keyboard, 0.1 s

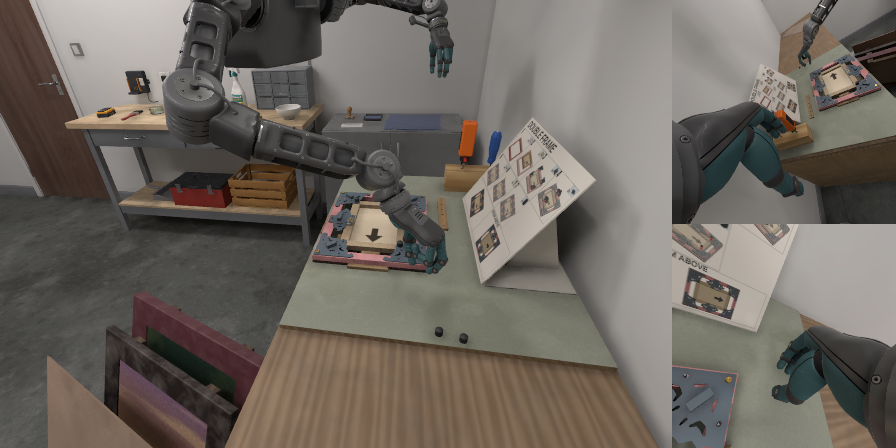R 162 468 600, 0 100 0, 81 0 -58, 26, tips 15 26 125, 23 67 126, 6 67 125, -10 40 66. L 346 196 1334, 1 100 -1, -12 1 99, 80, tips 14 0 125, 23 -94 126, 6 -94 125, -10 -40 66. Base. Camera 1392, -2 52 86, 100 5 0

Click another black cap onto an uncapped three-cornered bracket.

R> d6 f2 s23 e3
